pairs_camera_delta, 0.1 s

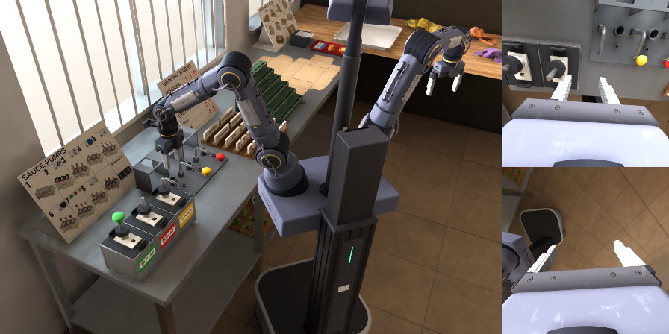R 772 -312 1783, 0 79 62, 95 -19 24, 110. L -290 -20 1636, -1 79 62, 46 -54 70, 53. Base. Camera 1232, 0 -79 -62

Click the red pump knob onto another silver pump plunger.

R: position x=+0 y=+0 z=+0 | L: position x=+24 y=-21 z=+47 rotation rx=+0.2 ry=+0.1 rz=-0.1 | base forward=+0 left=+0 turn_left=+0.0
